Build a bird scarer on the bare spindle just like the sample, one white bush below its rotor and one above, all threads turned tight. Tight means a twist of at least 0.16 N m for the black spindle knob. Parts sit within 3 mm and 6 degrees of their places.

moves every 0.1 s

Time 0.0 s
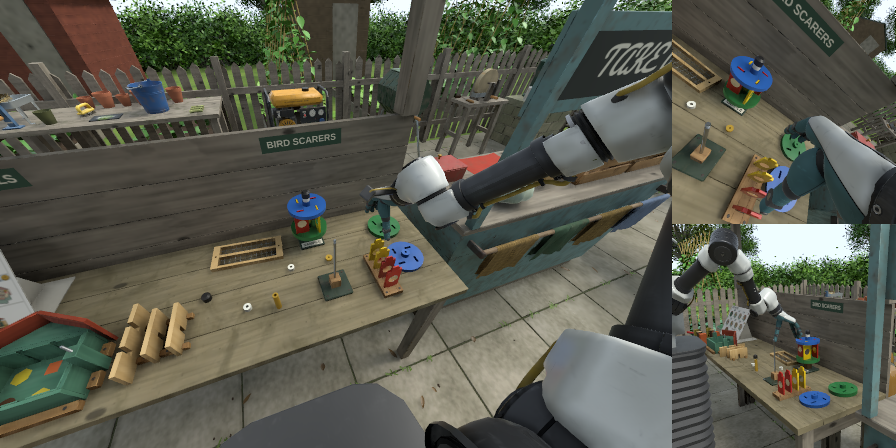C543 R530605365500600500469500595096t515488623i521606624m504606625r487607622l472604602e586507299

R499498499
Rm500498500
Ri498500500m500481499r500489501l500498501
Ri496500500m500456485r500458494l502476507
Ri495500500m502445462r502437467l506446496
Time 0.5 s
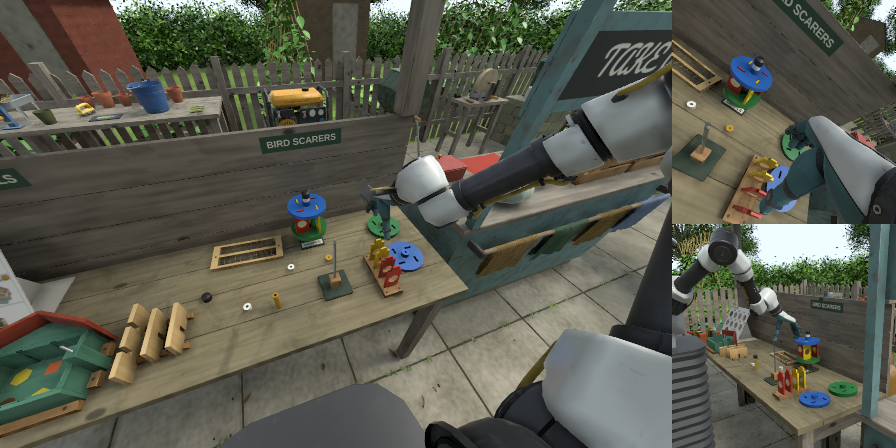C543 R530605366500600500469500595085t515488623i518605624m504572617r487576620l473589608e586507299

Rm502460456r503450448l507439468
Ri498500500l505462455
Rl501489465
Rm500499494l500500486
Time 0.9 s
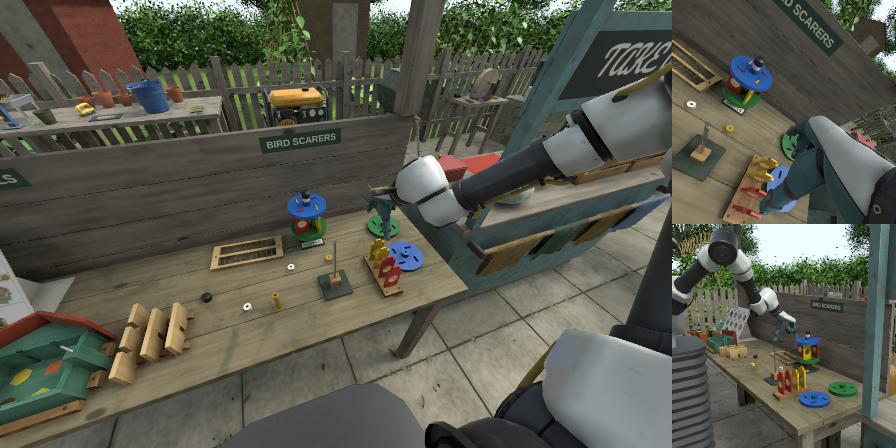C543 R530605366500600500469500595071t515488623i515605624m506543579r490539571l478538564e586507299

Rm500500495r500501495l501500495
Rl501501497 B499498503
Rl500501497 B496494512
Rl500501499 B491489524
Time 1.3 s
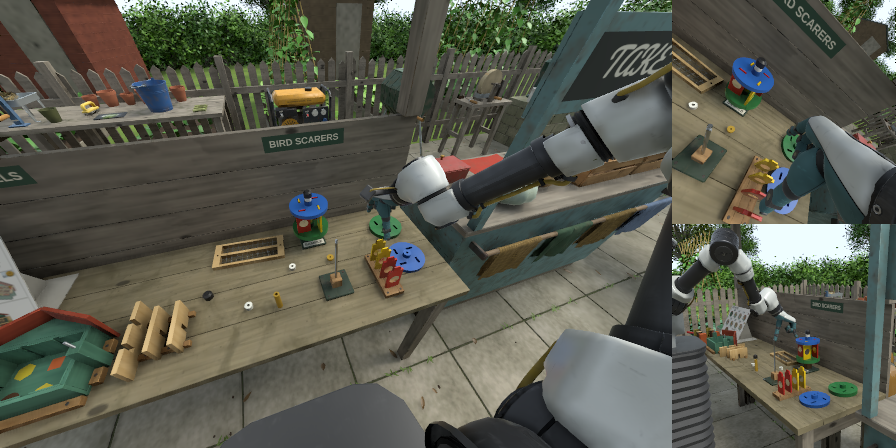C543 R531605365500600500469500595072t515488623i515605624m506544574r490540566l479539560e587507298

B486483536
B482477546
B479471556
B477467565
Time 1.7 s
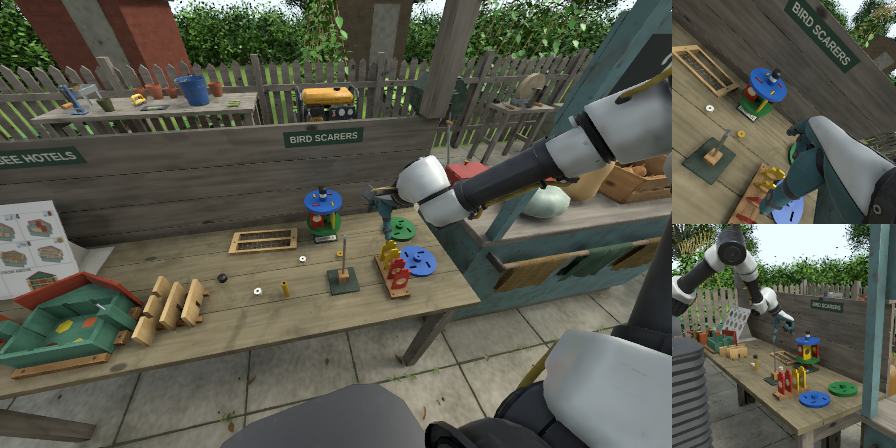C543 R531605366500600500469500595072t515488623i515606624m506544574r490540566l479539560e587507298

B476465571
B475463574
B474462575
B473462575
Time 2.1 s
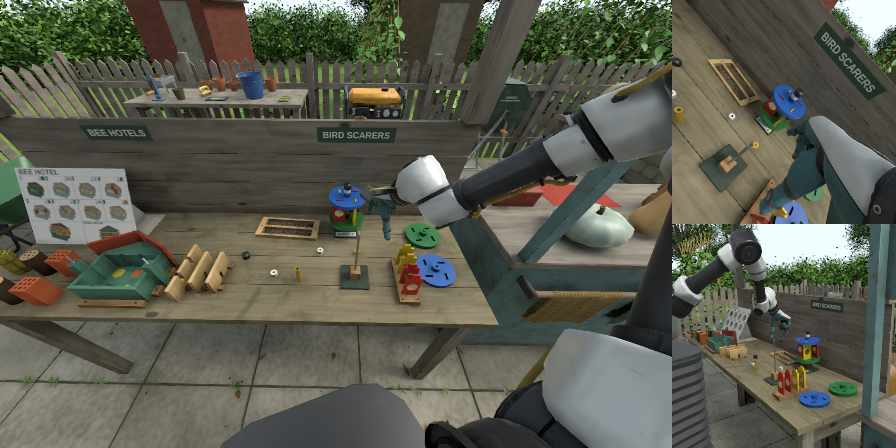C543 R531605366500600500469500595072t515488623i515606624m506544574r490540566l479539560e586507298

B474464572
B476467567
B479471559
B482474552
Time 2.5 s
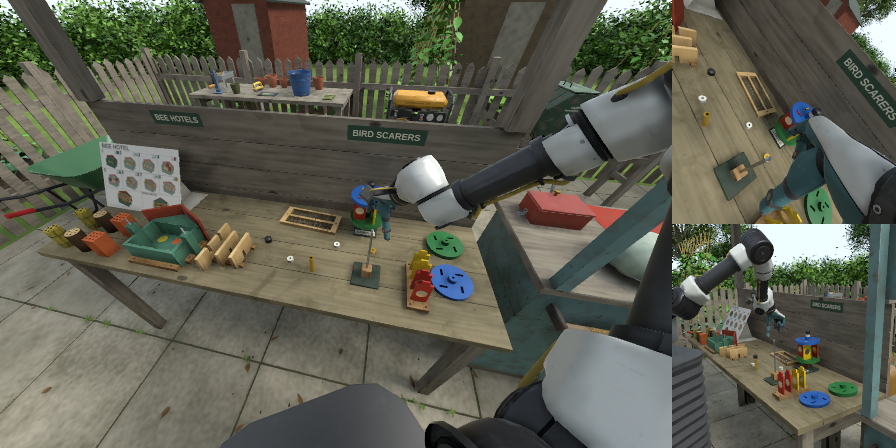C543 R530605366500600500469500595072t515488623i515606624m506544574r490540566l479539560e585507299

B486479542
B489485530
B493492517
hold
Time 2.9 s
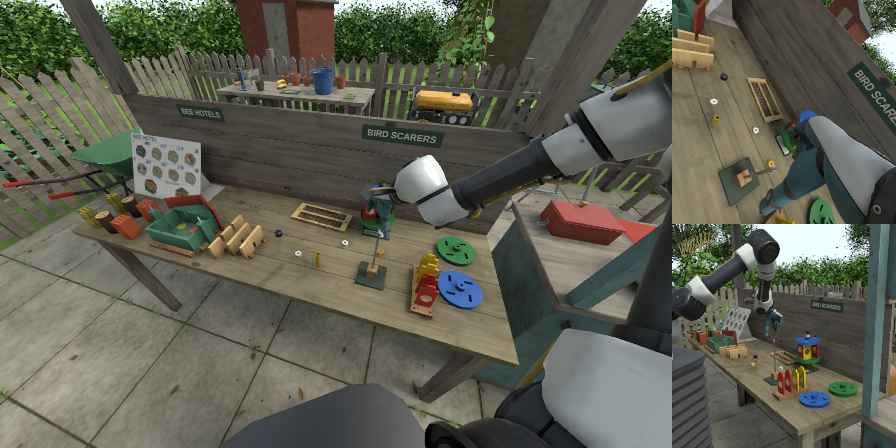C543 R530605365500600500469500595072t515488623i515606624m506544574r490540566l479539560e584506299

hold
hold
hold
hold
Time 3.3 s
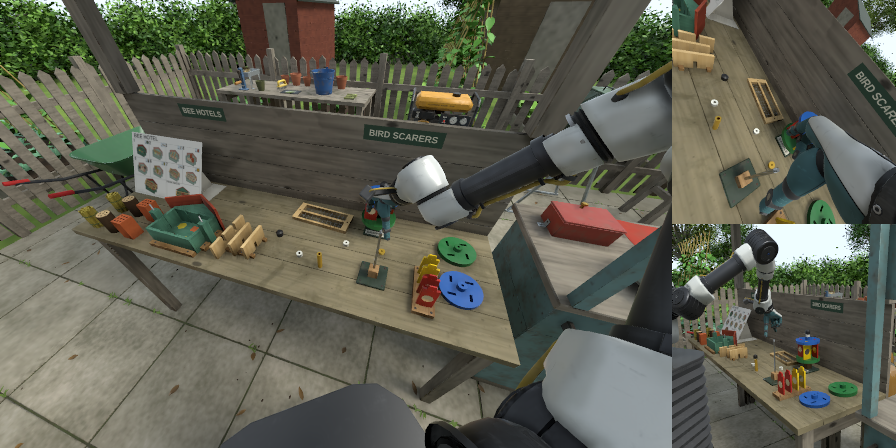C543 R531605366500600500469500595072t515488623i515606624m506544574r490540566l479539560e586507299

hold
hold
hold
hold
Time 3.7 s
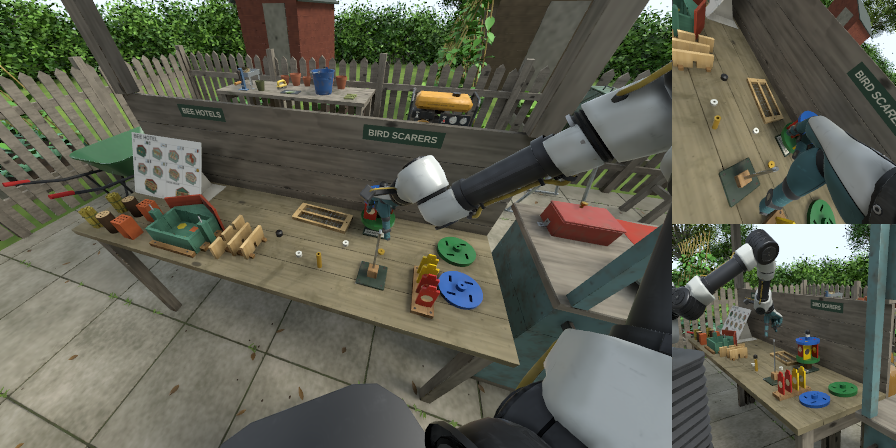C543 R530605366500600500469500595072t515488623i515606624m506544574r490540566l479539560e586507299

R508490509504502502500t500509502i500492502
R518481519508505504500t500512501i500489501
R529471529513507507500t500513501i500487501
R534467532515509507500t500511500i500489500
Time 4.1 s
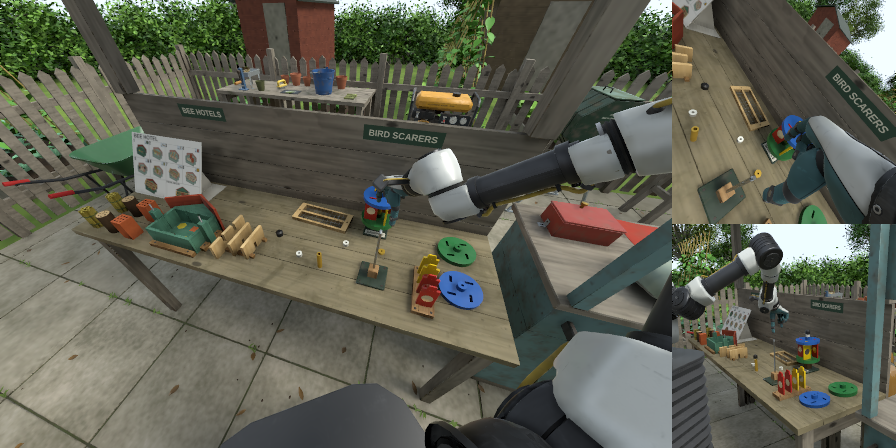C543 R538598374494599511475488596052t515501625i516592625m506544574r490540566l479539560e594511296

R539467533515510508500t500511500i500488500
R540469532515511508500t500512500i500488500
R532476531514512508500t500506500i500495500
R520485530512513508500t501515498i501485498m500500499r500500498l500500499
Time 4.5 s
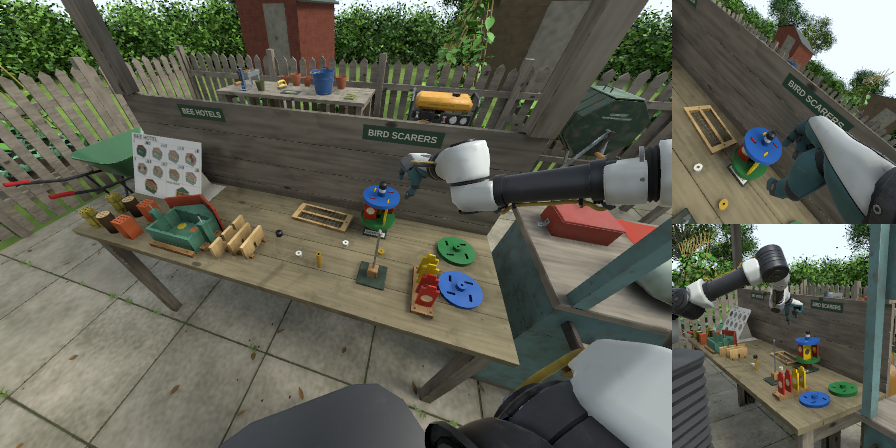C543 R551588388487594531492468594034t515513625i516580625m506544574r490541566l479539560e606522289

R497502523506513507500t500502500i500497500m501500500r500499500
R477517517501512507500t499502500
R462528512498512508500i499504501m500500501r500500501
R456534511497514510500
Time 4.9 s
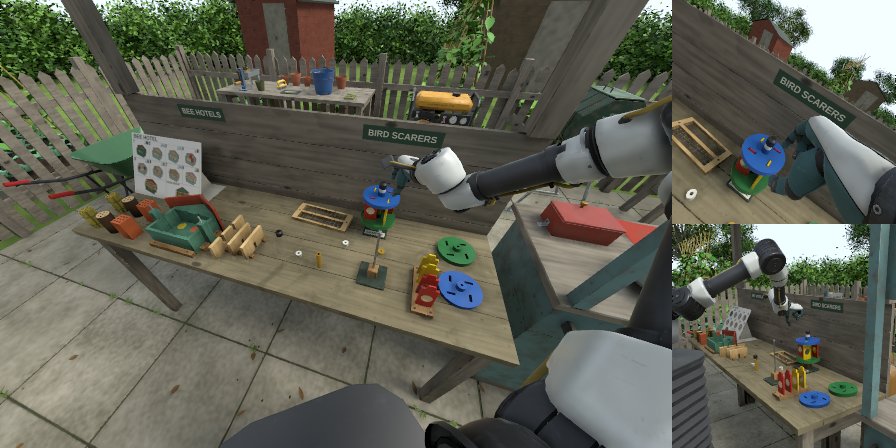C543 R543595394483592534511467594028t515517624i515577626m506543574r490540566l479539559e593515299

R454539511497516511500l500500501
R461537509497515511500
R476524505498509507500
hold
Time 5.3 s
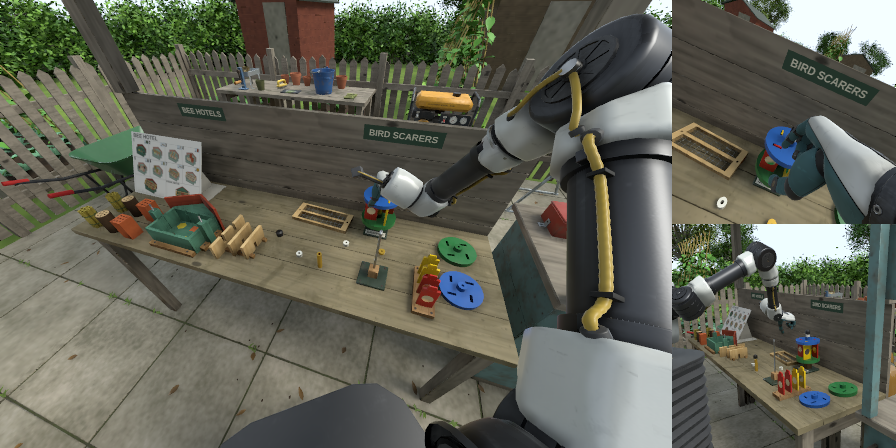C543 R530607397478591534529473592028t515517624i515577626m506543574r490540566l479539560e570513313

R500499498500501501500
hold
hold
hold
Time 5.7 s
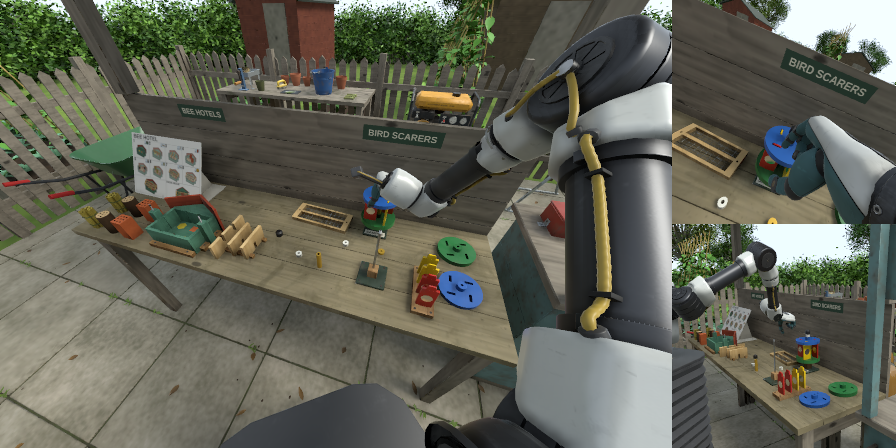C543 R530607397478591534529473592028t515517624i515577626m506543574r490540566l479539560e569514313

hold
R499497499
R499496498
R499496497
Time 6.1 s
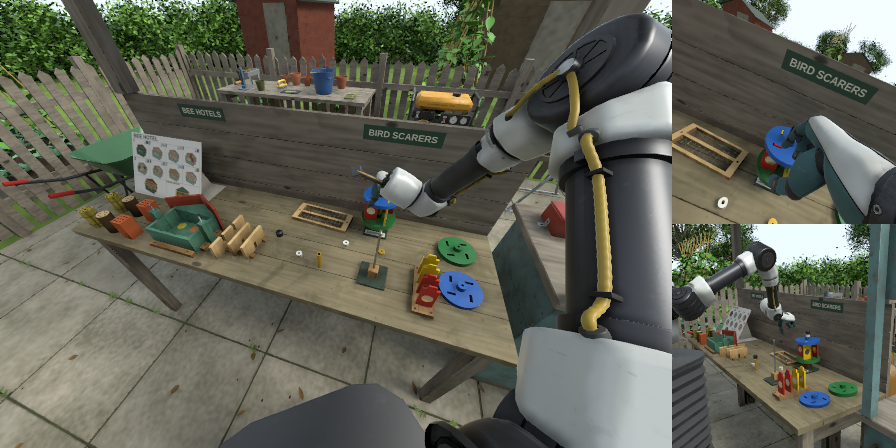C543 R530607397478591534529473592028t515517624i515577626m506543574r490540566l479539560e569513313

hold
hold
R499498499
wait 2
R499498498500499499500
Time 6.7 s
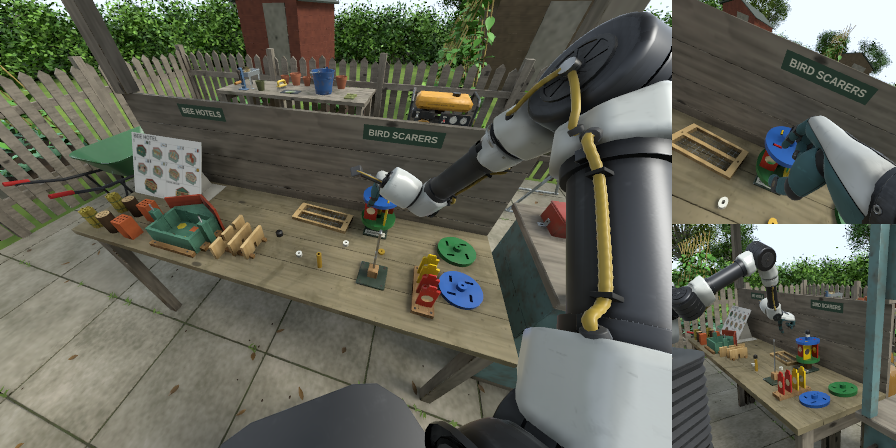C543 R530607397478591534529473592028t515517624i515577626m506543574r490540566l479539560e569513313

R499497497500497498500
R499497496500495497500
R499496496500494496500
R499496495500492495500
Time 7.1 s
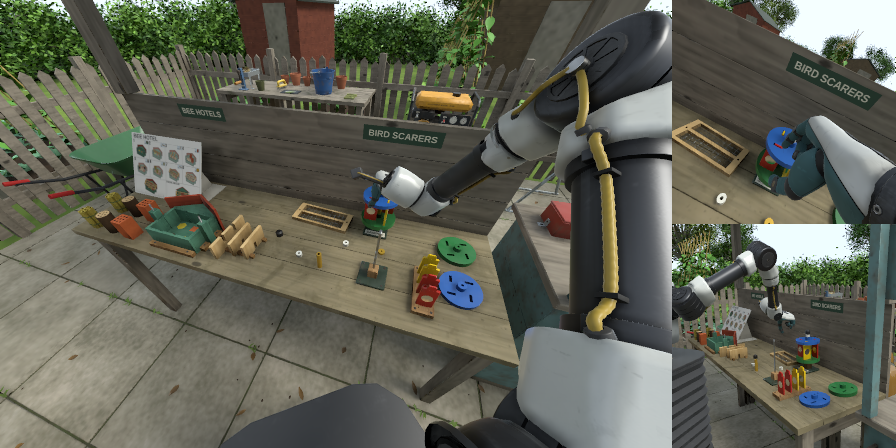C543 R530606396479592533522472593028t515517624i515577626m506543574r490540566l479539560e571513312

R499495494500490493500
R500495492501488492500
R500494491501486490500
R500494490501484489500
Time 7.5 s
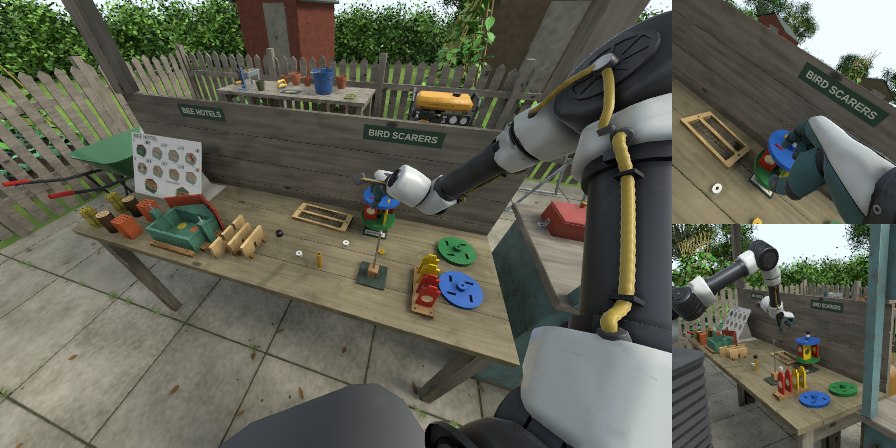C543 R530605393485594530503470595028t515517624i515577626m506543574r490540566l479539560e575513310

R500493490502482487500
R501493489503480486500
R502493487503479485500
R503494486504478484500
